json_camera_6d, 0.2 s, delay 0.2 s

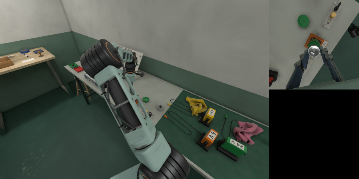R -26 12 821, 1 74 67, 4 67 -74, 40. Base. Camera 691, 0 -75 -66
{"arm": {"position": [-0.026, 0.012, 0.821], "rotation": [0.999, -0.036, 0.024, 0.042, 0.670, -0.742], "gripper": 0.040}, "base": [0.000, 0.000, 0.000]}

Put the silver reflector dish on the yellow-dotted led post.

{"arm": {"position": [-0.026, 0.015, 0.824], "rotation": [0.999, -0.036, 0.024, 0.042, 0.670, -0.741], "gripper": 0.035}, "base": [0.000, 0.000, 0.000]}
